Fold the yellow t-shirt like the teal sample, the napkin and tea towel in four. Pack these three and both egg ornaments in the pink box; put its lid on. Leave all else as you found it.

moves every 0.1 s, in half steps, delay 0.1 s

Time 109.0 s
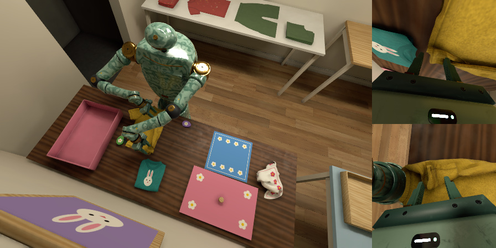C565 R451768395555581480493481402050e355723437 L443770328537590476526515595050e489706368

R459466512514516515507 L506464521509482517507
R456464514516520515500 L515462526510478516500e547466470
R454460515518522516507 L522456530512476516507
R453458517518524518500 L527452533512476516500
R455456516518522518507 L531452537511476518506
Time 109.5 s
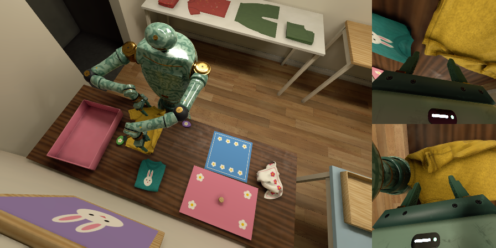C565 R439759399541590484480491402070e350711436 L445760334525596488510510599071e500698360

R456458514518522518500 L532454539511476518500
R458460514516522517507 L532454539512476516507
R463462512514524515500 L532458539509476513500
R465462510514526515506 L533462537505476510506
R470466508512528514500 L534464538502476507500
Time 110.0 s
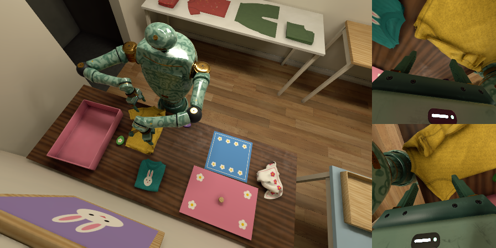C565 R428748403525596490461500408084e348696436 L453748343511599500487502599084e519690355

R471468506510530514507 L537464536501476504507
R474468504509530513500 L538466539501476504500
R474468503509528513506 L538468541501478504506
R476470503509528513500 L540470541498478506500
R478470504509528513506 L542472542498476506507
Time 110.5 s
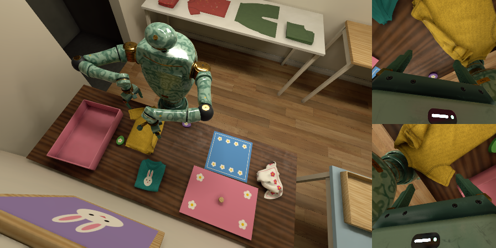C565 R420740404511599494438502422103e348684436 L462739353504600501467500594103e532681354

R481472500509528513500 L545474543499476504500
R484474499507528512500 L542476540499478504500
R491484501504518507500 L527484527499486502500
R498494501 L509494511502494501500
hold
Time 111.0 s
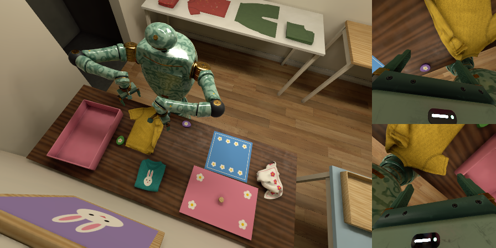C565 R416733405500600500421500439109e350674435 L473733363499600499450500586110e545675356

hold
L498516472500514500490
L494532446500526500480
L491540434500530500500
L488540436498532499491
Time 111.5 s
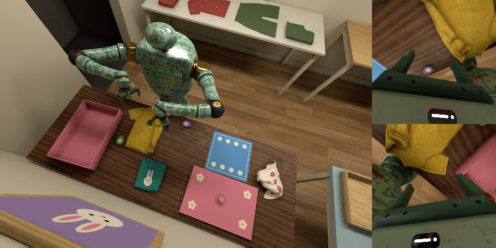C565 R416733405500600500421500439109e350674435 L472736358500600501457499590090e544679355

L488540442498532499500
L487540446499532502490
L489542448499532502500
L490542451498532501490
L489542455498532499500
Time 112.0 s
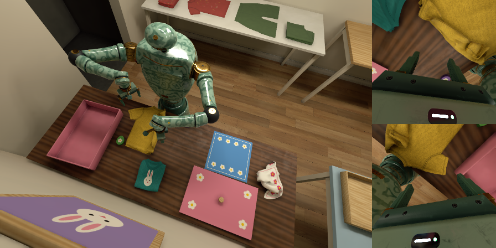C565 R416733405500600500421500439109e350674435 L469747342500600501485499599071e540690354

L488544459498532499488
L486544462498526501500
L488544465498520501489
L488544469499516502500
L488546471499514502488
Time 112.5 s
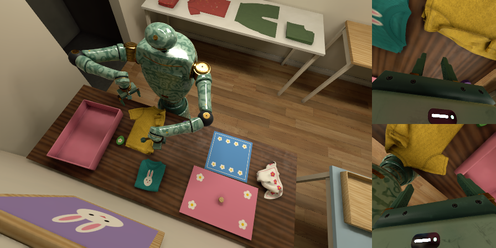C565 R416733405500600500421500439109e350674435 L465759331500600501510499599038e534700354

L485544474498514501500
L484546476498514499488
L486548479498514499500
L486544483498512501500
L492526491498508501500
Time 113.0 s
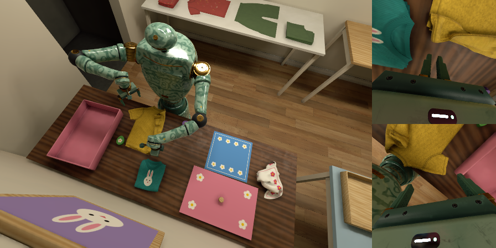C565 R416733405500600500421500439109e350674435 L462770325501600501522499598014e526709356

hold
hold
hold
L500500500
hold
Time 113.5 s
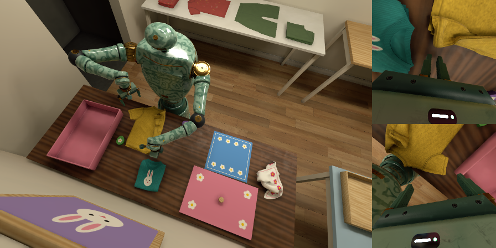C565 R416733405500600500421500439109e350674435 L461775323500600500526500596014e525711356

L496502501500500500497
L487508502
L482512503
L482510503
L480504504
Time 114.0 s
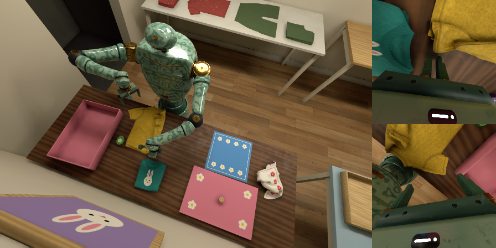C565 R416733405500600500421500439109e350674435 L458777323500600500526500596011e522712357

L479500506
L479496506500500500503
L479496506500500500497
L477496508
L477496508500500500503
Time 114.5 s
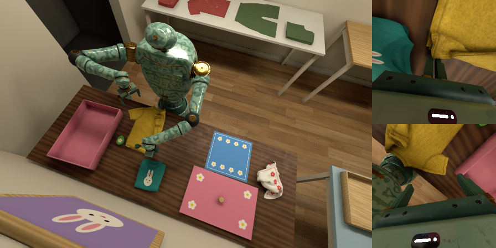C565 R416733405500600500421500439109e350674435 L452777325500600500526500596006e516712358

L477496508
L475496507
L475498507
L472498508
L474498509
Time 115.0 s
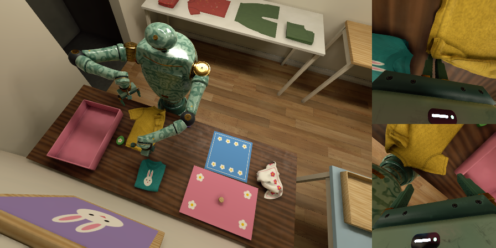C565 R416733405500600500421500439109e350674435 L446776326501600500526499596008e510712360

L475498507
L474500509498500501500
L472500508
L472500508495500503500
L472500508493500502500
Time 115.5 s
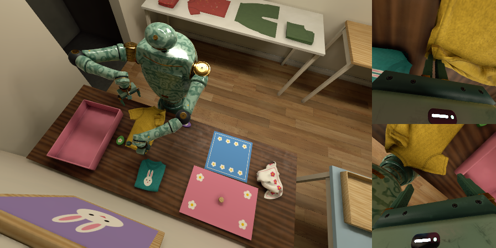C565 R416733405500600500421500439109e350674435 L439776328500600500526500596008e503712362

L472502510493500502500
L470502510495500503500
L472502508495500503500
L475502507493500502500
L479500508493500502500
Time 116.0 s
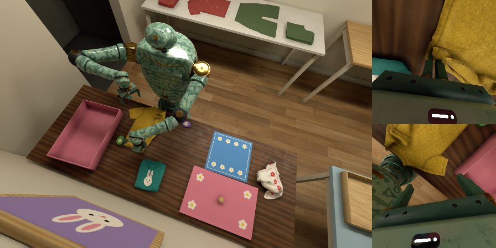C565 R416733405500600500421500439109e350674435 L431777331498600494526507596008e498712364

L483494507
L488482511498500501500
L492464519
L499454525500500500505
L504454528
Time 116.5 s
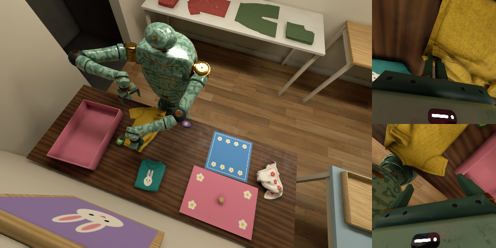C565 R416733405500600500421500439109e350674435 L427772334497600491526510596008e497710365

L514458529502496499503
L525464533505494497500
L537468536507494498505
L549470538507494498500
L562472542507494498505
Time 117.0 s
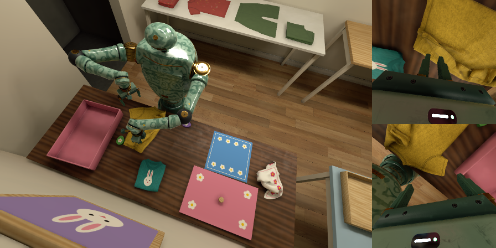C565 R416733405500600500421500439109e350674435 L434762343498600493522507597020e504705360

L571474543509494499500
L582476546509494497505
L592478549509494497500
L578484540
L540492521505498497500
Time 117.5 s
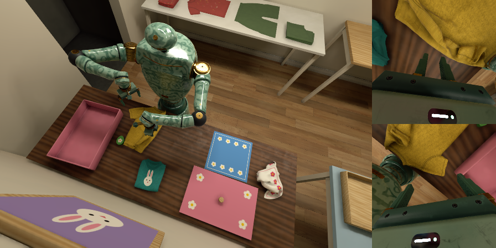C565 R416733405500600500421500439109e350674435 L454756354499600499517501599030e525700354

L510498507
hold
hold
R496514474499488498500 L495504488499502502509
R490530445499474496500 L489508476499506502518
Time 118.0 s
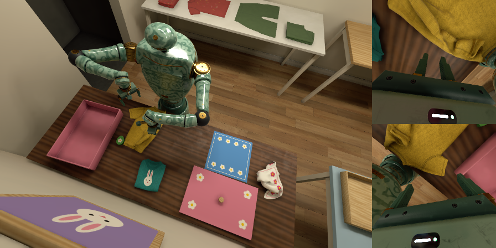C565 R416733404500600500422500438109e350674435 L457755355500600500517500599030e529699354

R486538431499470496500 L484510470501508502500
R488536431497470495500 L485510473501508502509
R489536434495470494500 L487510475501508504500
R487536433495470494500 L485508473499506504509
R486538431495470494500 L485510473499506504500
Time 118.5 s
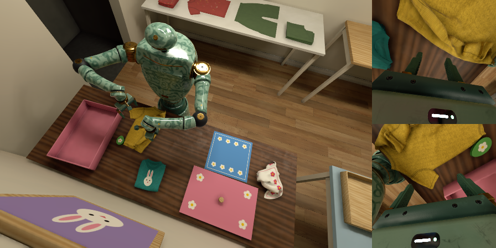C565 R412743386505600499441503419109e351685430 L453758348497600501524499597065e527703355

R488536429495470494500 L485510473501508504509
R489536432495470494500 L485508473501508502500
R488536431495470494500 L485508473499508502509
R487536433495470494500 L485510474499508504500
R487536433495470494500 L487510473501506504509
